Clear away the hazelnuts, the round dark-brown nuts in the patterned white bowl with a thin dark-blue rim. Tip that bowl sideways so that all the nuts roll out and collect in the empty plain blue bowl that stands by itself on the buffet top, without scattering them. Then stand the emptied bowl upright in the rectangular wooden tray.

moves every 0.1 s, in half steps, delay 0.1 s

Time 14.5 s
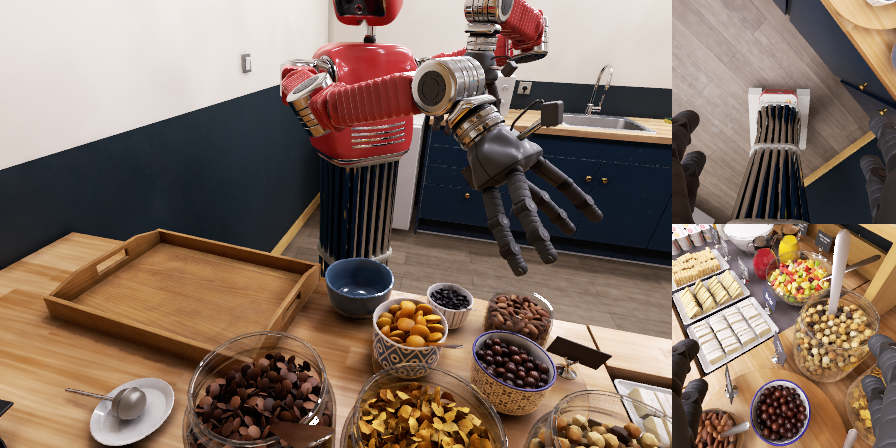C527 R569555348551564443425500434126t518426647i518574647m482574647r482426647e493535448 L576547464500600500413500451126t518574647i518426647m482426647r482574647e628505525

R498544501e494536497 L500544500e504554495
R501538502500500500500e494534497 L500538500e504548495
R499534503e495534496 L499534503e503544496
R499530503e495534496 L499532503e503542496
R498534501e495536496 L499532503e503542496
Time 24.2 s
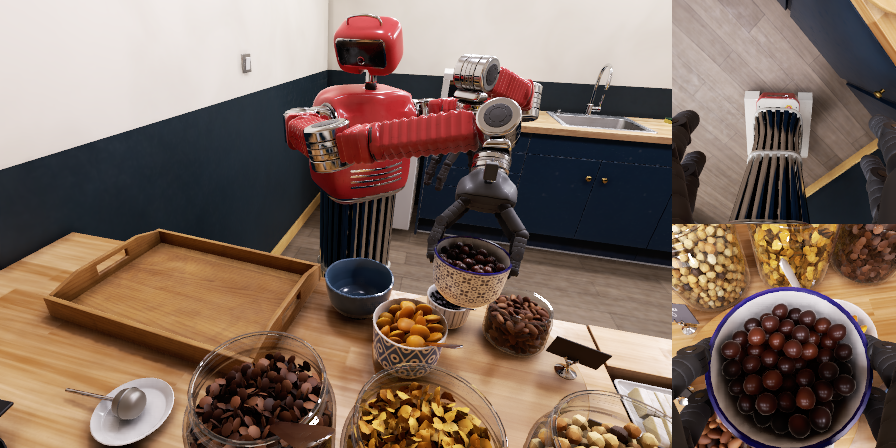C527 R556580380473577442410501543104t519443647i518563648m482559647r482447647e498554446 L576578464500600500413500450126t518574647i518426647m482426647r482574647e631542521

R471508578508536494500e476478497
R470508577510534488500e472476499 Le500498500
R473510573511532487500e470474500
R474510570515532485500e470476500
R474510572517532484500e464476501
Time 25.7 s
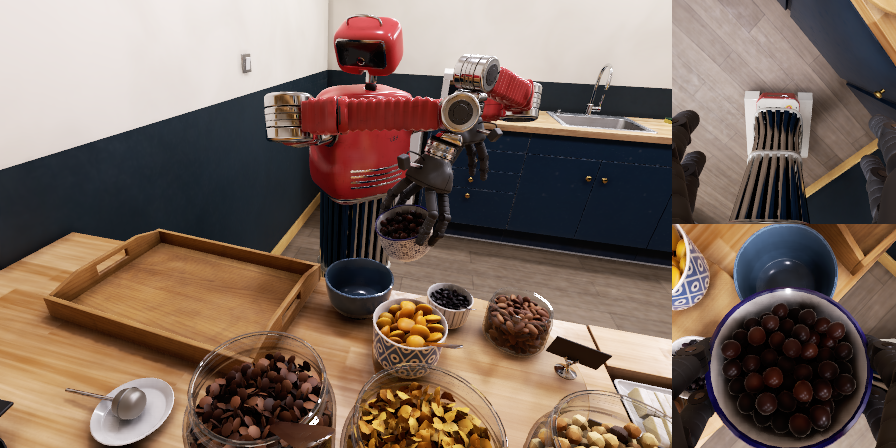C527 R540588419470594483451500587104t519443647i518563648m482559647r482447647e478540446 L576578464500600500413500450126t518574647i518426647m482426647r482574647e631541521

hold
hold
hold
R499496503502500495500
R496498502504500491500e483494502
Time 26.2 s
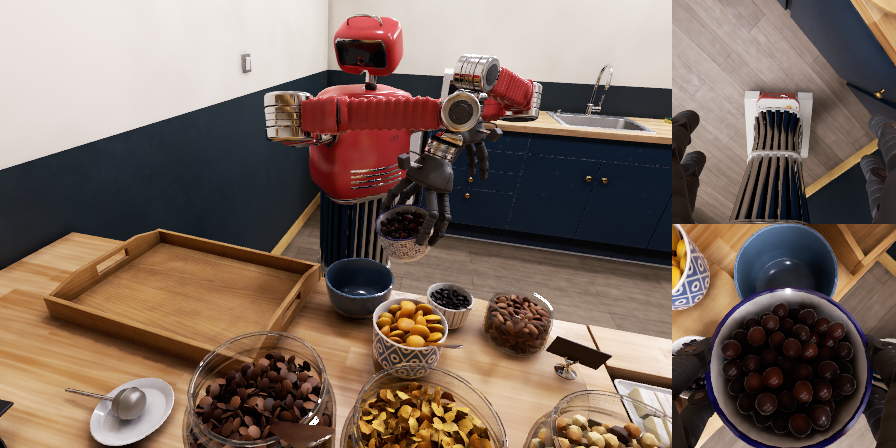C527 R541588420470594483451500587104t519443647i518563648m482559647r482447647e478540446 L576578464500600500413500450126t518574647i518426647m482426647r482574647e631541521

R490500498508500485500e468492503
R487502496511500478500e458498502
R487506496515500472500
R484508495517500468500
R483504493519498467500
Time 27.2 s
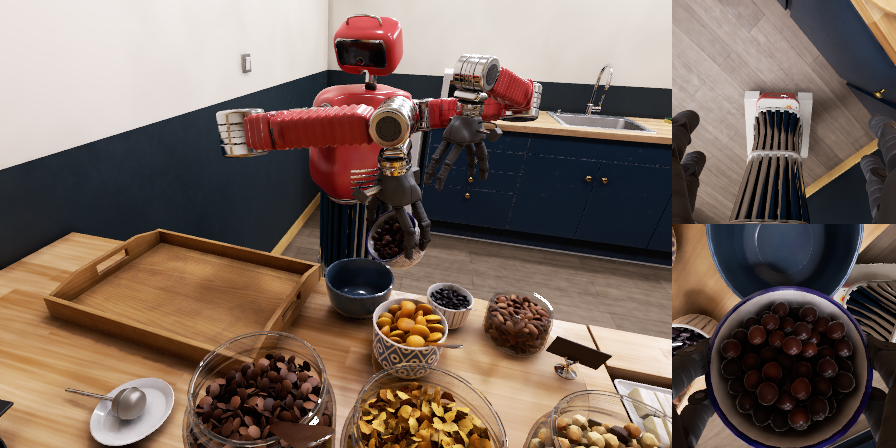C527 R534592416518598510450500587104t519443647i518563647m482559647r482448647e454549447 L576578464500600500413500450126t518574647i518426647m482426647r482574647e631541521

R477494490517500468500i500447495r500550489
R477494491517500468500
R477494490516500469500
R478494489516500471500
R479492491516500474500
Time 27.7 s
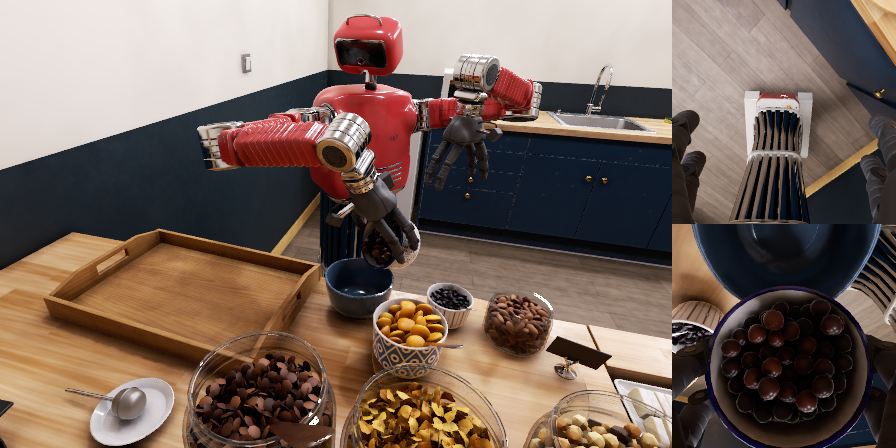C527 R529592413544586525450500587104t519443647i518563647m482559647r482448647e443557450 L576578464500600500413500450126t518574647i518426647m482426647r482574647e631541521

R480492492514500475500
R481490494514500475500
R481492494513500477500
R486490494511500478500
R488490495512500480500
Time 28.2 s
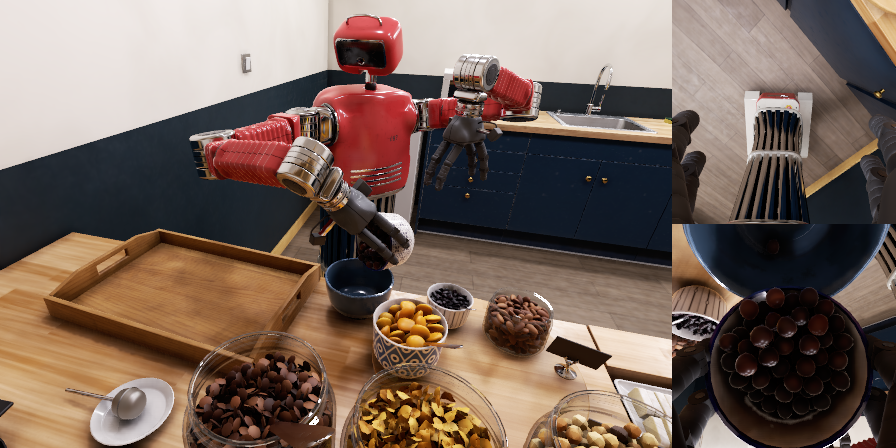C527 R525591411563569536450500587104t519443647i518563647m482559647r482448647e437563453 L576578464500600500413500450126t518574647i518426647m482426647r482574647e631541521

R489490497510500481500
R489490497510500481500
R491490500511500483500
R494488501510500484500
R498488501508500485500
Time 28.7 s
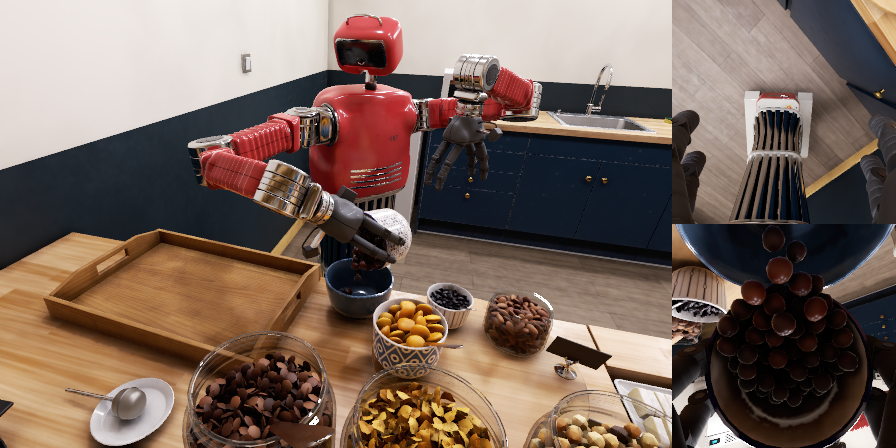C527 R523589410573554542450500587103t519444647i518563647m482559647r482448647e435567453 L576578464500600500413500450126t518574647i518426647m482426647r482574647e631541521

R499486503508500485500
R502488504509500486500
R502488504509500486500
R505488504508500485500
R505488506510500484500
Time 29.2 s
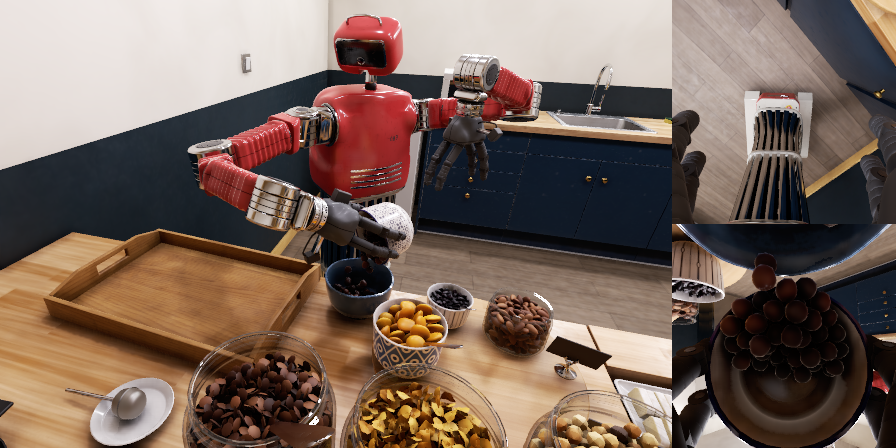C527 R524586410579541545450500587103t519444647i518563647m482559647r482448647e435570454 L576578464500600500413500450126t518574647i518426647m482426647r482574647e631541521

R503486505510500484500
R500488504508500485500
R499490503508500485500
R499492503507500487500
R498492501506500490500
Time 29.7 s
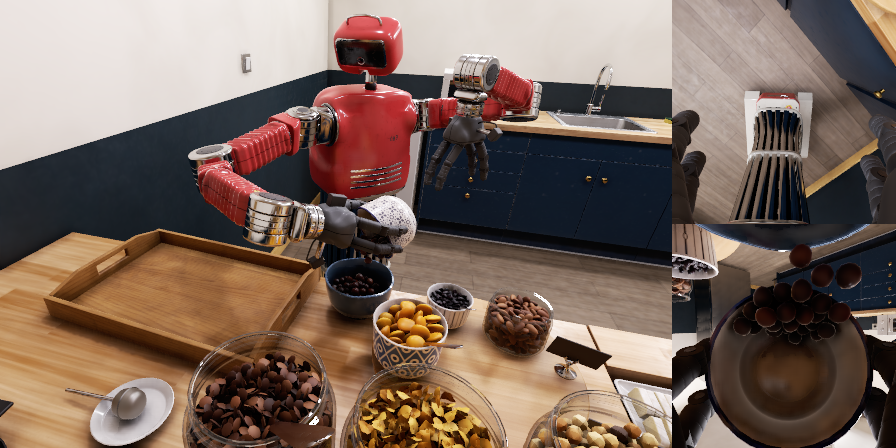C527 R525584411584527548450500587103t519444647i518563647m482559647r482448647e435573454 L576578464500600500413500450126t518574647i518426647m482426647r482574647e631541521

R498494501503500494500
hold
hold
hold
hold
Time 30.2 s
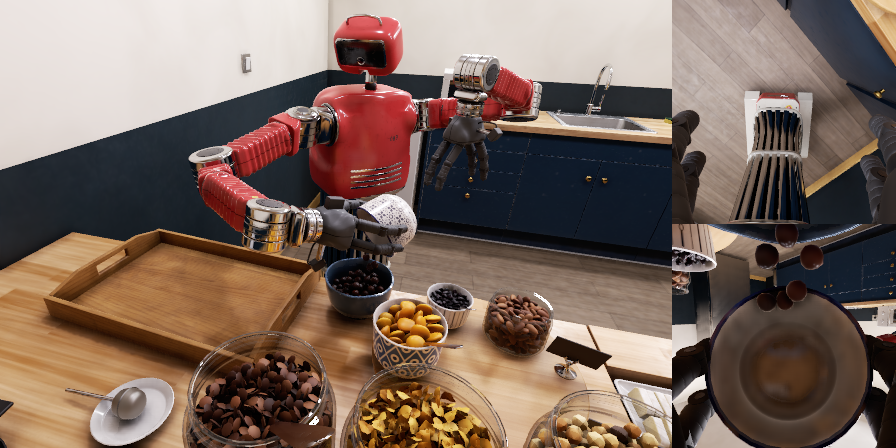C527 R525584411584524548450500587103t519444647i518563647m482559647r482448647e435573454 L576578464500600500413500450126t518574647i518426647m482426647r482574647e631541521

hold
hold
hold
hold
R499494503
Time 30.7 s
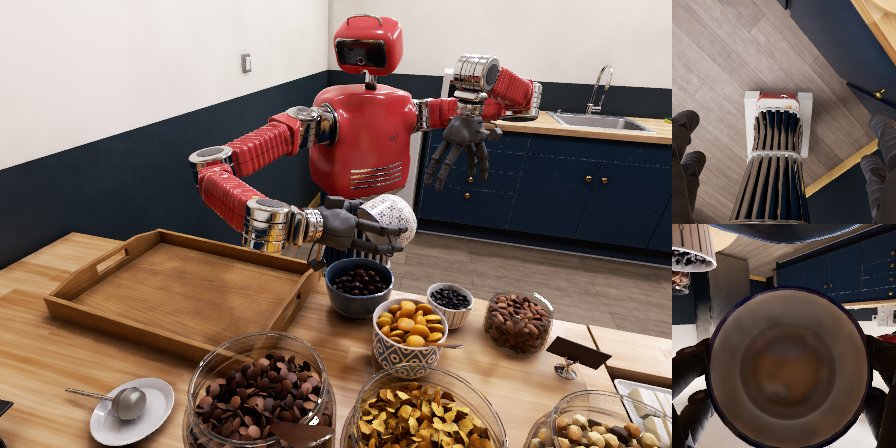C527 R525584411584524548450500587103t519444647i518563647m482559647r482448647e435573454 L576578464500600500413500450126t518574647i518426647m482426647r482574647e631541521

R499490503497500504500
R499486503494500510500
R497486506490500519500
R492486506484500526500
R477488508477502534500
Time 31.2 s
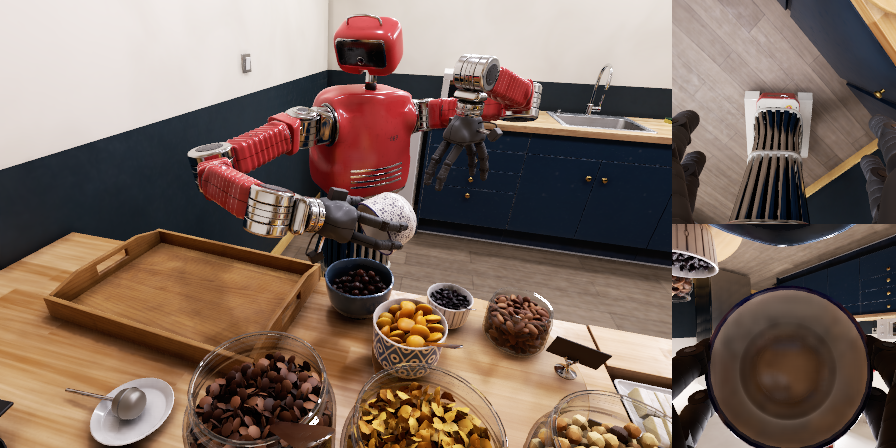C527 R524582411580538546450500587103t519444647i518563647m482559647r482448647e434569454 L576578464500600500413500450126t518574647i518426647m482426647r482574647e631541521

R459494508470502538500
R438498510467500540500
R422500511465500541500
R416502512466498538500
R412504512464498539500
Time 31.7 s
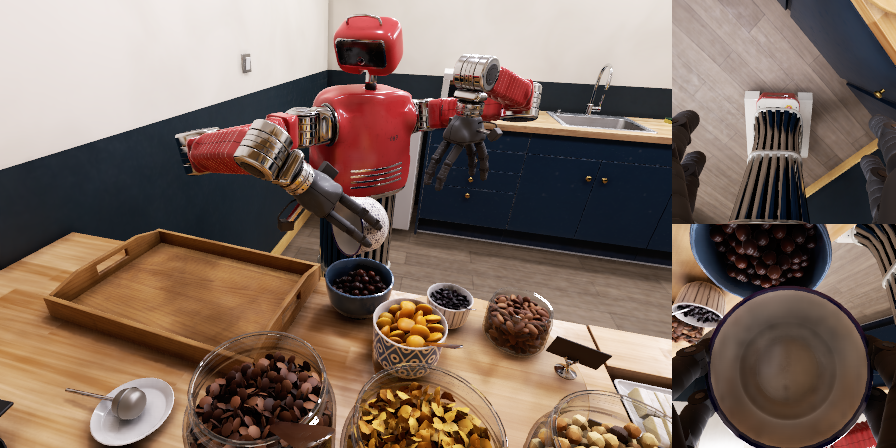C527 R507584413560575528449508586103t519444647i518563647m482559647r482448647e425562460 L576578464500600500413500450126t518574647i518426647m482426647r482574647e631541521

R409508511464496539500
R409510511464494539500
R409512511464494539500
R411514511467494540500
R408516510467492540500
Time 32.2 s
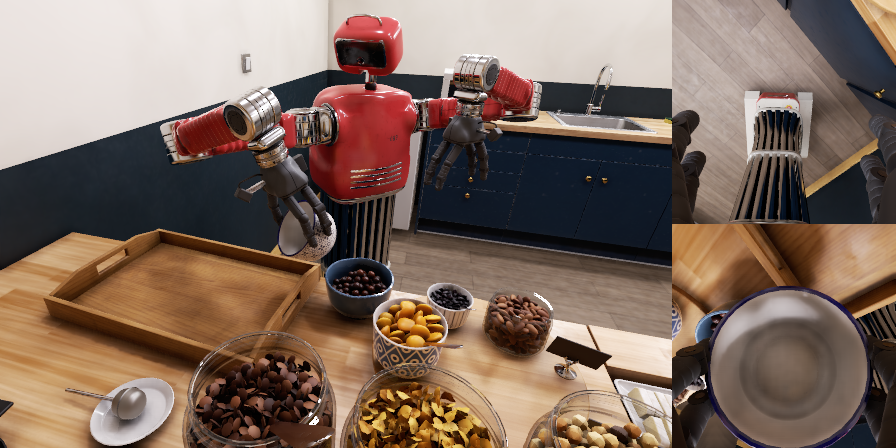C527 R485588414531595504443516580103t519444647i518563647m482559647r482448647e416560468 L576578464500600500413500450126t518574647i518426647m482426647r482574647e631541521

R410516509469490539500
R408516510469490541500
R409516511469492541500
R408516510469490541500
R408516510472490542500
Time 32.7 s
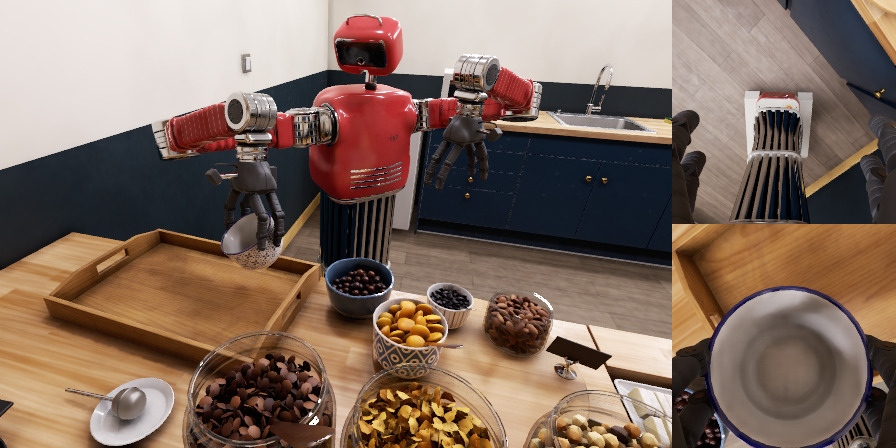C527 R457594416492596473429514569103t519444647i518563647m482559647r482448647e403563483 L576578464500600500413500450126t518574647i518426647m482426647r482574647e631541521

R407518508473488543500e464516561 Le499500498
R411520506474488541500e465518563
R424524506477490534500
R437532506481494528500
R462540504490496519500
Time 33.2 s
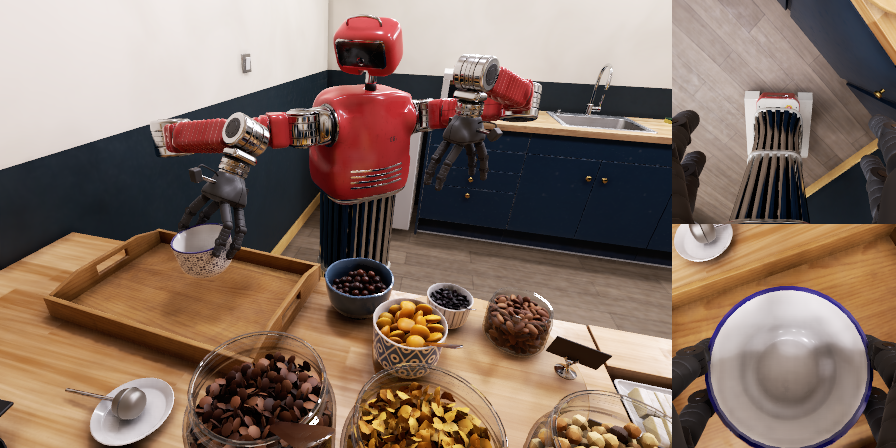C527 R436600416467582453421503561103t519444647i518563647m482559647r482448647e396566497 L576577464500600500413500450126t518574647i518426647m482426647r482574647e631542521

R477548503494498510500
R492546502497498504500
R496540502
R499526503
R499518503
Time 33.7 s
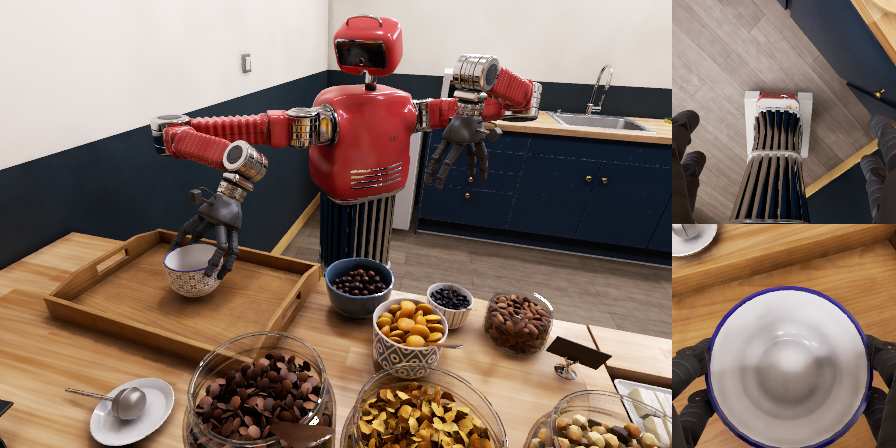C527 R432612416462577449419500559103t519444647i518563647m482559647r482448647e394566503 L576577464500600500413500450126t518574647i518426647m482426647r482574647e631542521

R501508502
R501504502
hold
hold
Rt500527499i500459500m500460498r500538495
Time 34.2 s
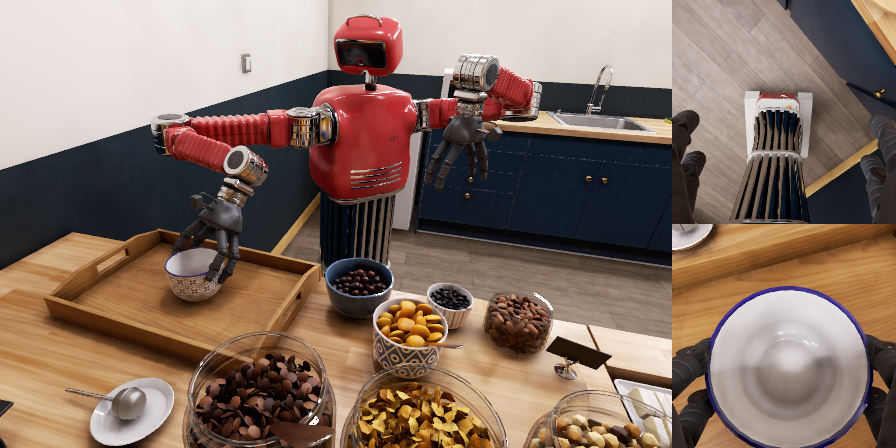C527 R432614417462577449419500559103t519444647i518563647m482559647r482448647e394565503 L576577464500600500413500450126t518574647i518426647m482426647r482574647e631542521

R498500501t500509500i500486502m500486501r500513500
R498498501t500499500i500501500m500501500r500500501
Rr500499500
hold
Rt499500500i500500501m500500501
Rt500498500i500502501m500502501r500498500
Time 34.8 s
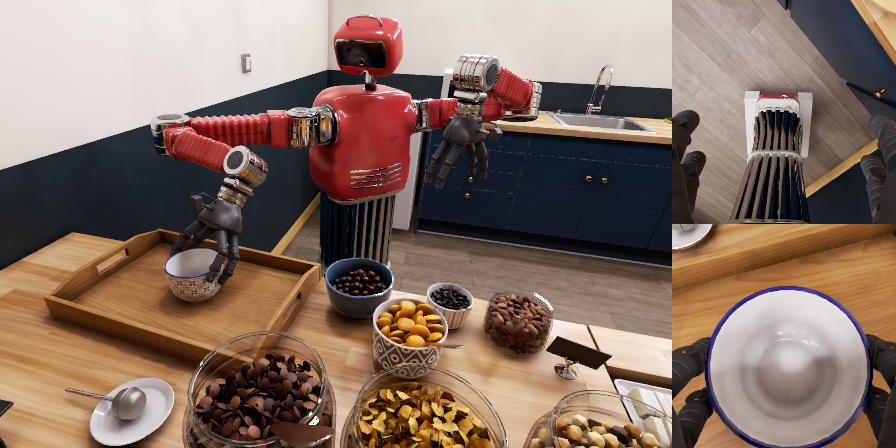C527 R432614416463577449419500559109t519441646i518566647m482562647r482445647e394565502 L576578464500600500413500450126t518574647i518426647m482426647r482574647e631542521

R499496503t500492500i500507500m500507500r500492500
R498494501t500489500i500507500m500510500r500485500
R500490500t500492501i500505499m500509499r500485500
R500484500t500494501r500489500
R501476502t500496500
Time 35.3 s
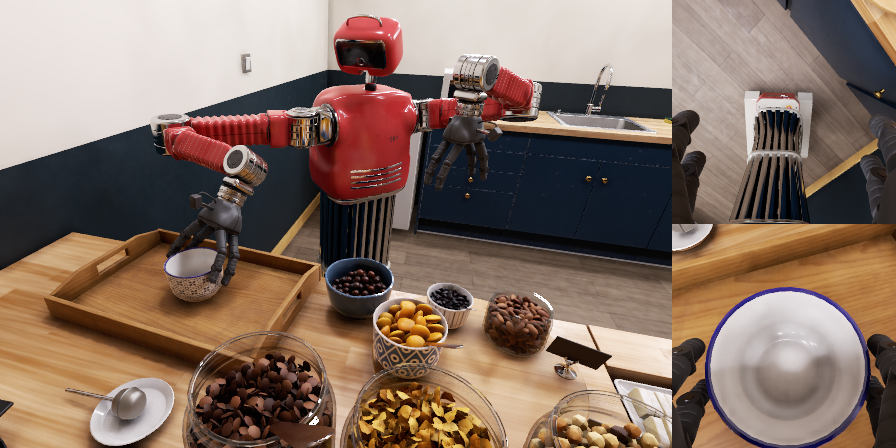C527 R432613416462577449419500559126t519429647i518574647m482573647r482429647e394565503 L576577464500600500413500450126t518574647i518426647m482426647r482574647e631542521

R499464503e503506496
R499452503e503506496
R500440500e502504495
R500428500
R500420500
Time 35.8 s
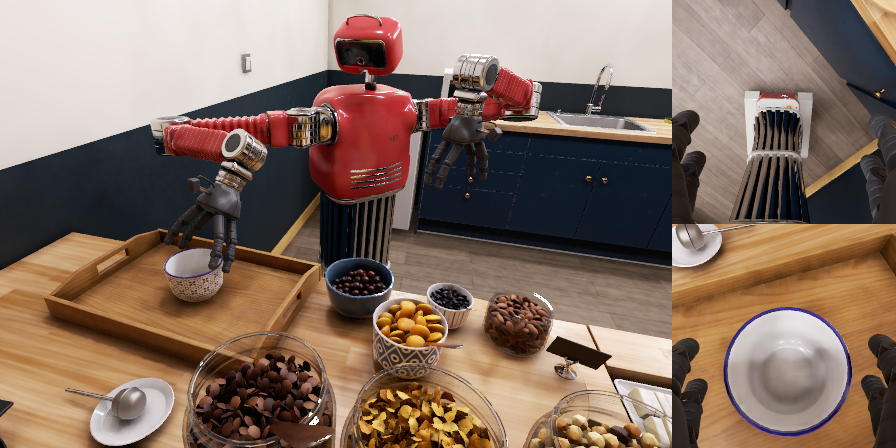C527 R432601417463577448419500559126t519426647i518574647m482574647r482426647e394566501 L576578464500600500413500450126t518574647i518426647m482426647r482574647e631541521

R501420502
R501438502
R498458501
R498476501
hold
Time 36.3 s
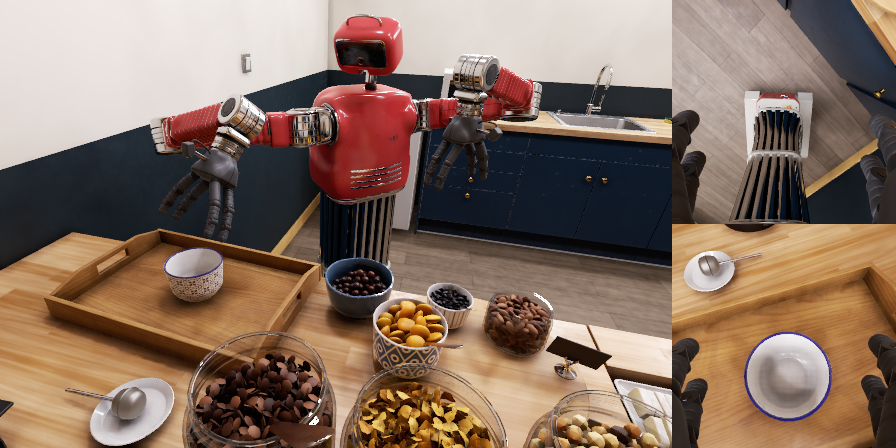C527 R432586417463577449419500559126t519426647i518574647m482574647r482426647e395565498 L576578464500600500413500450126t518574647i518426647m482426647r482574647e631541521

hold
hold
hold
hold
R500498500
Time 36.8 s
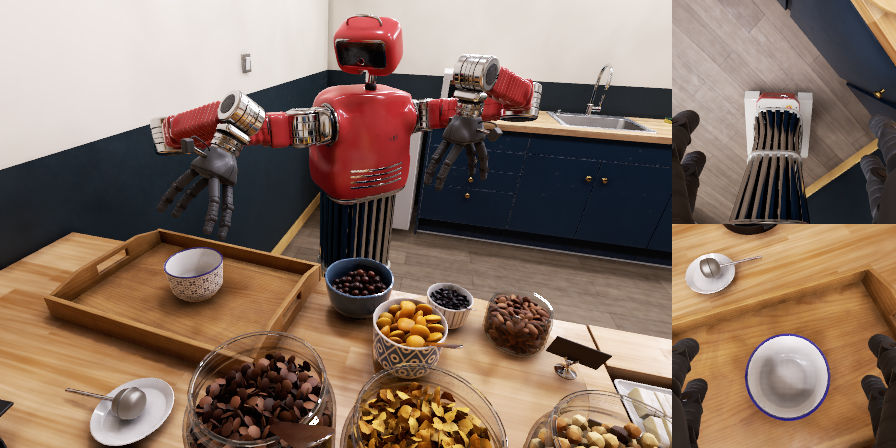C527 R432585417462577449419500559126t519426647i518574647m482574647r482426647e395565498 L576577464500600500413500450126t518574647i518426647m482426647r482574647e631541521

hold
hold
hold
hold
hold
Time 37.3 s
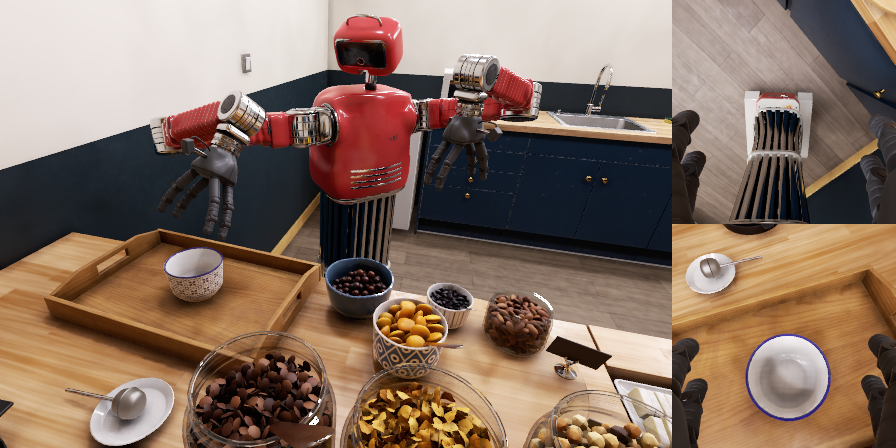C527 R432585416462577449419500559126t519426647i518574647m482574647r482426647e395565498 L576578464500600500413500450126t518574647i518426647m482426647r482574647e631541521

done
